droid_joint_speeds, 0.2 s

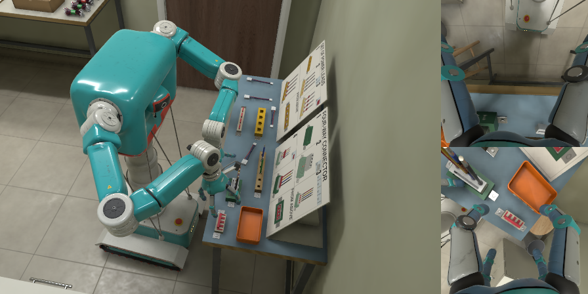R joints 56 70 -42 121 -105 92 -29, 448 -305 126, 25 0 -97, -4 -100 -1, 105, tips 0 -60 124, 59 0 123, 0 59 123, -59 0 124. L joints 80 4 -75 81 -107 86 -127, 365 -100 9, 2 -3 -100, -78 63 -3, 126, tips 0 105 99, 104 0 100, 0 -104 100, -104 0 100. Torso joints 374. Base. Camera 597 -986 1136, -15 66 -73, 97 26 3

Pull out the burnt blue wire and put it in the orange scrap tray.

[0.50, -0.36, -0.01, -0.18, 0.19, 0.52, 0.84, 0.28, 0.000, 0.014, -0.001, -0.036, 0.000, -0.001, 0.000, -0.035, -0.001, 0.032, 0.000, -0.001, 0.00, 0.00, 0.00, 0.00, 0.00, 0.00, 0.00, 0.00, 0.000, 0.000, 0.000, 0.000, 0.000, 0.000, 0.000, 0.000, 0.000, 0.000, 0.000, 0.000, 0.000, 0.000, 0.000, 0.00]
